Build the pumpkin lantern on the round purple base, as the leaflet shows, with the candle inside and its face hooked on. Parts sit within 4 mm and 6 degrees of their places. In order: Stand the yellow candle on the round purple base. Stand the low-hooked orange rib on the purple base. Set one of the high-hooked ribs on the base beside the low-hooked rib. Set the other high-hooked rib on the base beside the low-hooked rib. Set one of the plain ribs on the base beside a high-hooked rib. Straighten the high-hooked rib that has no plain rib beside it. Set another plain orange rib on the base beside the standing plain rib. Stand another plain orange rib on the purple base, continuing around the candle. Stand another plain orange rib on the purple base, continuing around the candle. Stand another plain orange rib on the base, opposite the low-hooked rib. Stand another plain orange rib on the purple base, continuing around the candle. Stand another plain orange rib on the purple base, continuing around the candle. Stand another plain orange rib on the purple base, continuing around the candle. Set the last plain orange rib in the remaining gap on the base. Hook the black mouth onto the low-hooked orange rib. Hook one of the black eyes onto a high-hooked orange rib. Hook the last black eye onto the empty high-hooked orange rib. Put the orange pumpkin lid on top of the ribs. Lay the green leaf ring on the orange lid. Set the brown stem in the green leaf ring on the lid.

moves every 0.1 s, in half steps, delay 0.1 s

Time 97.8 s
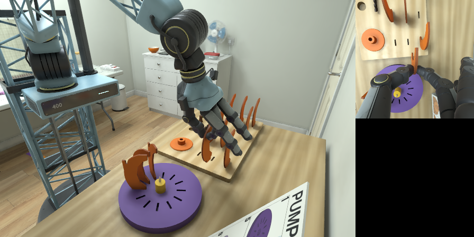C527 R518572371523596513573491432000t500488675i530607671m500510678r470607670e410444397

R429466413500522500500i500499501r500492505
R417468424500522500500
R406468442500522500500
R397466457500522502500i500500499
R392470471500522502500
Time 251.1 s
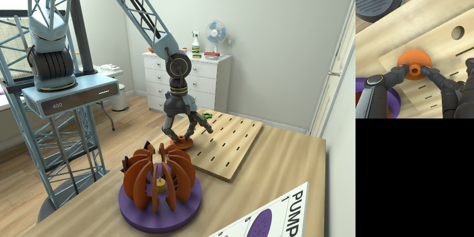C527 R504600417504600502589496545023t500476675i530613666m500522678r470612667e426441415

R500406496i500492505r500492505
R497392488i500493504r500492505
R492390473i500493504r500492504
R485402449i500493504r500493504e433470508
R479418424
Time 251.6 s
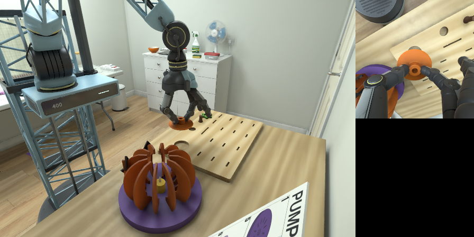C527 R503575413504600501589496545023t500476675i530602672m500522678r470599674e410431420

R474444402i500494503r500496502
R471468390
R469486386
R469496386
R467498386
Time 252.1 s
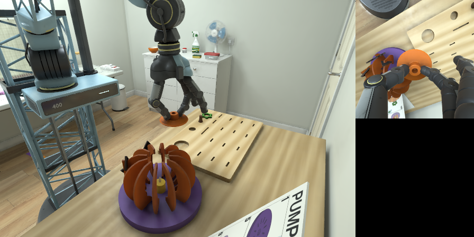C527 R496564388504600502589496545023t500476675i530595676m500522678r470595677e401431413

R469498386
R471500392
R474502406
R480506431
R488512461
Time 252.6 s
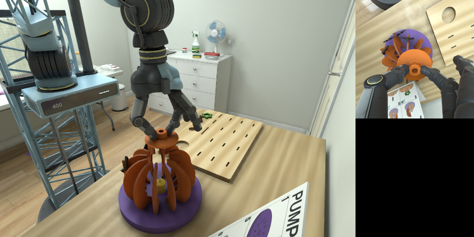C527 R489564362504600502589496545023t500476675i530595676m500522678r470594677e398435404

R495514484
hold
R500502500
hold
hold
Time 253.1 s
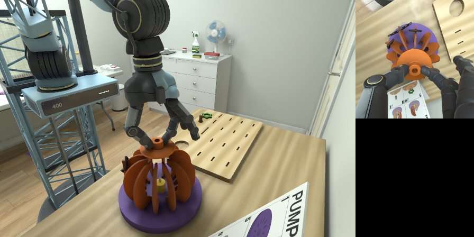C527 R488567358504600502589496545023t500476675i530595676m500522678r470594677e398436402

hold
R500502500498500500500
R500506500
R500506500
R500508500
R500508502
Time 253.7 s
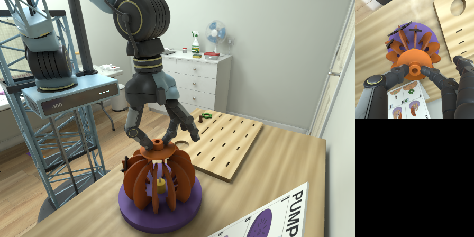C527 R488568358504600501589496545023t500476675i530595676m500522678r470594677e399436402

R500510502
R500510500
R498510500
R500510500
R500508502
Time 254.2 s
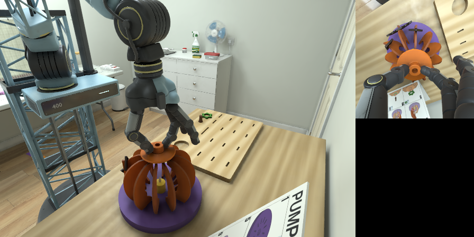C527 R488570358504600501589496545023t500476675i530595676m500522678r470594677e399437401

R500508500
R500510500
R500510500
R500508500
R500500500
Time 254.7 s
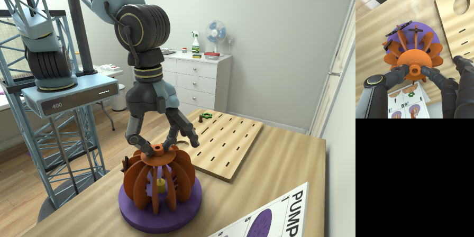C527 R488572358504600501589496545023t500477675i530595676m500522678r470594677e400438400

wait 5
Rt500506498m500489497
Rt500501500m500498500
Rt500499500m500501500
hold
Rt500499500m500501500
Rt500499500
Rt500495500m500504500
Rt500492500i500513493m500507500r500514493
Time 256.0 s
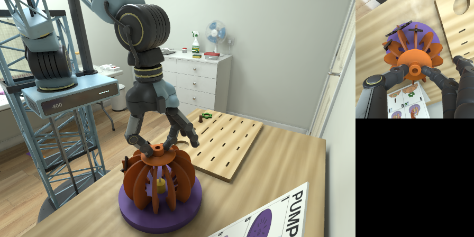C527 R488572358504600501589496545028t500474675i530595676m500525678r470594677e400438401

Rt500491500i500520489r500517491
Rt500491501i500520488m500503500r500521487
Ri500516489r500517488
Rt500495501i500511492
R500498500i500507494r500507494
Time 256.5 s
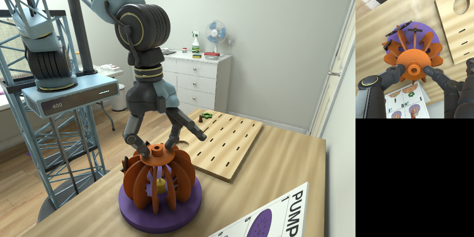C527 R488572358504600501589496545042t500465676i530621661m500531678r470620661e400438401

R500492500i500504497r500504496
R500486500t500499500
R500480500t500503500
R500472500t500504500
R500456500
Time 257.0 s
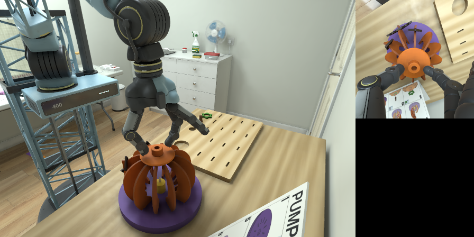C527 R488568358504600501589496545042t500465676i530624657m500531678r470624657e399436402

R498446500
R498452500
R500468500
R502486500
hold
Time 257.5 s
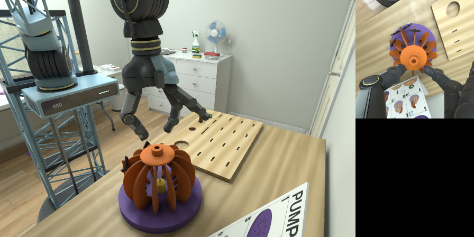C527 R488558358504600501589496545041t500467676i530624657m500531678r470624657e396433406

R500500500
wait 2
Rt500494502m500506502
Rt500476506m500523505
Rt500459504m500541503
Rt500449498m500544499
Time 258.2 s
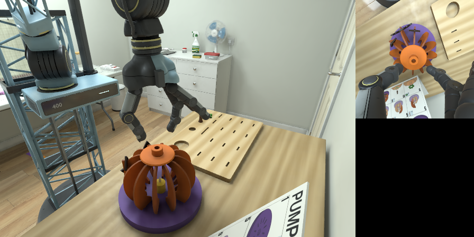C527 R488558358504600501589496545082t500448681i530624657m500552683r470624657e396433406

Rm500538495
Rt500479495
Rt500488496
hold
Rt500497499m500500499
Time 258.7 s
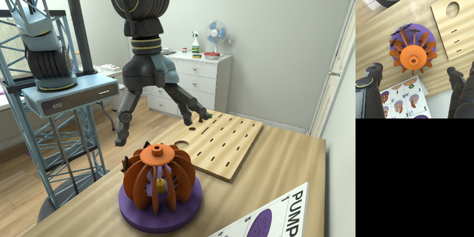C527 R488558358504600501589496545153t500409676i530624657m500590678r470624657e396433406

R503502508500498500500t500503500m500496500
R507504520500494500500t500507500m500493500
R517510541500486500500t500510500m500491500
R524516562500478500500t500510499m500490499
R531522576500474500500t500509499m500490499
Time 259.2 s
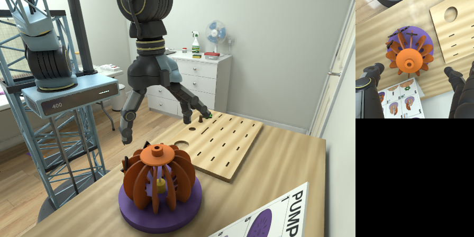C527 R491560366504600501585496553137t500418677i530624657m500579678r470624657e398433407

R535524584500472500500t500507500m500490500
R537522585500470500500t500506500m500490500
R534524586500470500500t500506500m500489500
R535524584500470498500t500507499m500489500
R534524586500470498500t500508499m500489500
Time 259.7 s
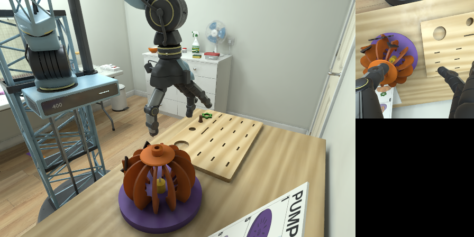C527 R500567387503600502569497573111t500429676i530624657m500562678r470624657e404434410

R534524586502470500500t500508499m500489500
R534524586502472500500t500508500m500488500e530514496
R535524584500470500500t500508500m500488496
R535522584500470498500t500509500m500488491
R536522587502470498500t500510500m500489487
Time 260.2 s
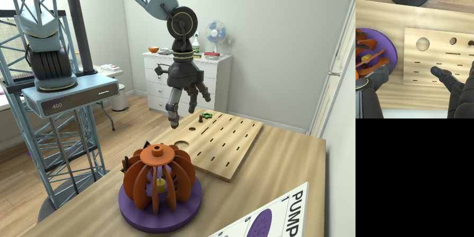C527 R509573409503600502547497588081t500440676i530624657m500543674r470624657e413437410

R534524586502472500500t500510500m500495492
R535524584500470500500t500509499m500496492
R535524584500470500500t500510494m500497494
R535522584502470498500t500511489
R535524584502470500500t500511485
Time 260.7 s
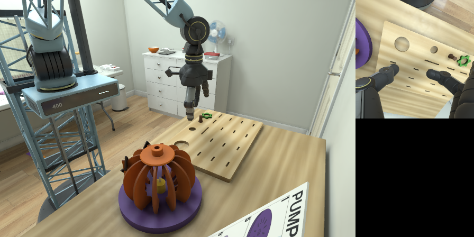C527 R518579431502600504523496597056t500455671i530624657m500535661r470624657e424442412

R535524584500470500500t500509492m500498499
R534524586500472500500t500504502i500498502m500494498r500497503
R534522586502472498500t500497503i500500499m500501500r500501500
R535524584502470498500t500499496
R537524585500470498500t500500495m500503501
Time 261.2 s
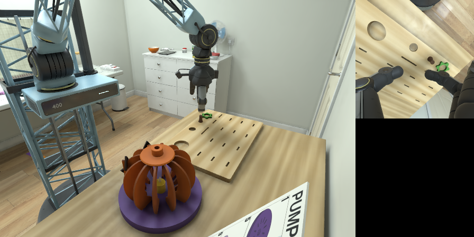C527 R526585452500600505497495600048t500462663i530621660m500533660r470625657e438449416

R536524587500470500500t500501495i500503497e557538516
R534522586502470500500i500503497
R535524584502472500500i500503497
R529534574500476498500t500500499
R524548562500480498500i500503497
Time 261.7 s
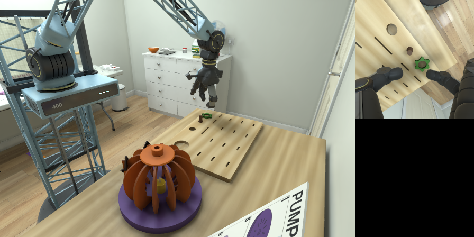C527 R535592474499600505472495596048t500463658i530618663m500534660r470623658e453459421

R514548535500486498500i500503497
R507538514i500503497
R500520504
Ri500505496
hold
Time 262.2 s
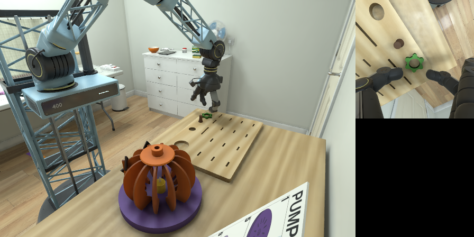C527 R537600479499600504466496594048t500463658i530616664m500534660r470623658e459464424

hold
Ri500505496
R500500500i500505496
R500508500
R500518502
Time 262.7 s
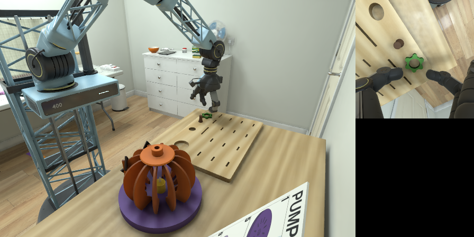C527 R537600479500600504466496594048t500463658i530623658m500534660r470623658e459464424

R498534502i500502498
R498544502
R498544500
R500532500
R500518500500500500500
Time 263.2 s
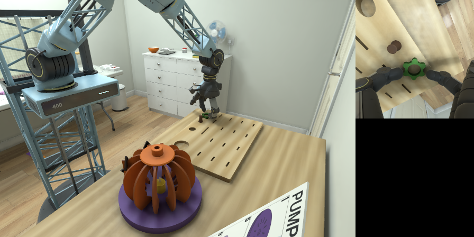C527 R537609479499600505466495594048t500463658i530623659m500534660r470623658e463469424

hold
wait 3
Ri500502498m500499500
Rt500504500m500496500
Rm500495500
Rt500504500m500495500
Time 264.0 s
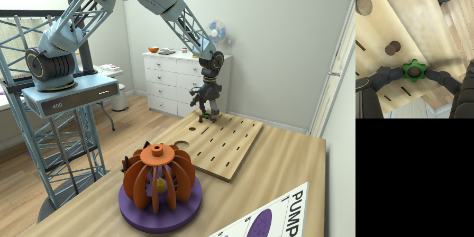C527 R537610479499600505466495594045t500465658i530622660m500532660r470623658e463469424

Rt500504500m500495500
Rt500506500m500495500
Rt500501499m500499499
Rt500503499i500501499m500495498r500499500
Rt500504497i500497503m500492496r500496504
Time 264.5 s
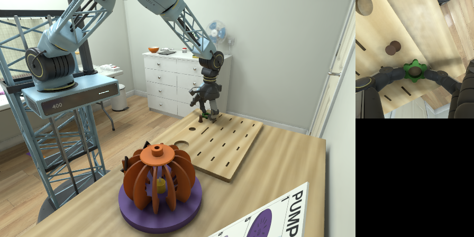C527 R537610479499600505466495594039t500468658i530622660m500530660r470622659e463469424

Rt500505498i500493506m500491497r500492506
Ri500491507r500492506
R500490500i500492506r500492506
R500478500i500494504r500492505
R498460498i500495503r500492505
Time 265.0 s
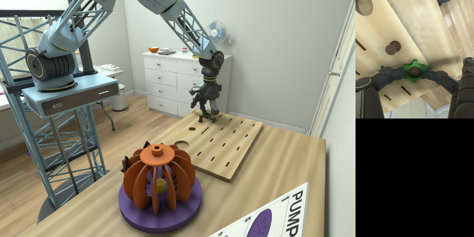C527 R537608479499600504466495594039t500467658i530611668m500529660r470610669e463468424

R496448494i500495503
R490436473500502500500i500494504r500493504
R479432449500506502500i500494504e448458467
R467442420500508502500e437458454
R460458403502510500500i500499500r500496502e433462450
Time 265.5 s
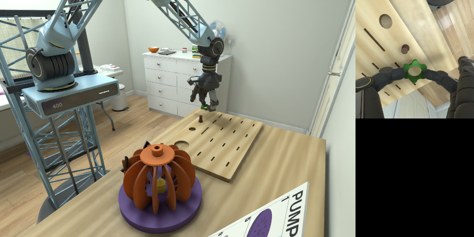C527 R533594470499600504469496595039t500467658i530603673m500529660r470601674e452459419

R457468395500510500500e429464451
R455470395500510502500i500500499
R455470395500510502500i500497501r500498501
R457470393500510502500i500495502
R455470393500510500500i500494503
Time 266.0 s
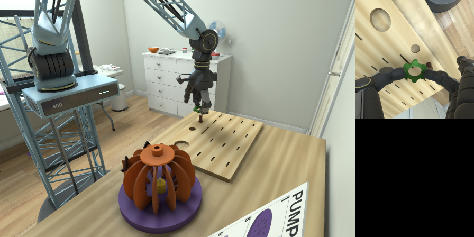C527 R522586443500600505478495597039t500467658i530600674m500529660r470598676e433450408

R457472395500510500500
R457472395500510502500
R457470395500512502500
R455470393500512502500
R455470395500510500500
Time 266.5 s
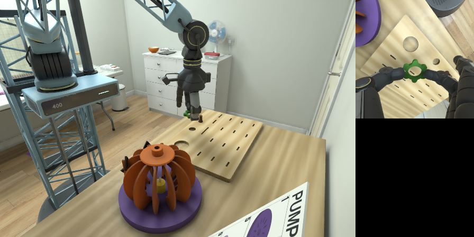C527 R511578416500600505487495599039t500467658i530596676m500529660r470597676e416444401

R457472395500510500500
R457472395498510502500e443492478
R457470395498510502500
R457470395500510502500
R457470393500512500500
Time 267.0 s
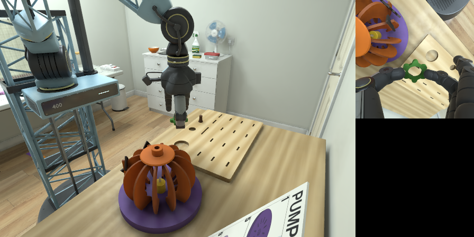C527 R500571389500600505496495600039t500467658i530596676m500529660r470597676e401442395

R455472393500512500500
R455472395500510500500
R458474399498510502500
R465490416498508502500
R474510436500506502500
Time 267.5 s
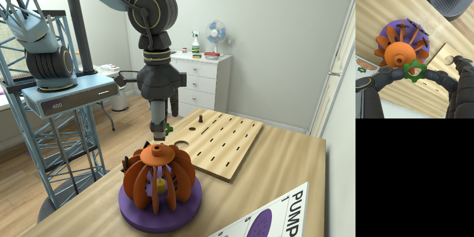C527 R489565364501600505505495600039t500467658i530596676m500529660r470597676e391442391

R485526459500504500500
R491530481
R498520498
R500508502
hold
